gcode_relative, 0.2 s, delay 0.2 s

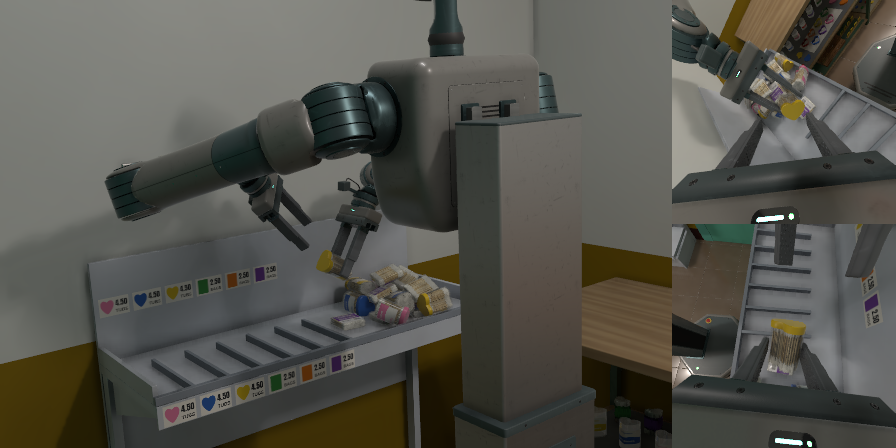R 563 -92 152, 1 50 -87, 100 -7 -2, 56. L 583 -11 258, -1 -67 -75, -67 56 -49, 81. Base. Camera -991 999 630, 80 -56 -19, -58 -81 -5

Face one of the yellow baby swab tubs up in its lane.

T1 G91 G1 X0.8 Y-0.1 Z1.7 A0.5 B0.1 C0.1 S53.1
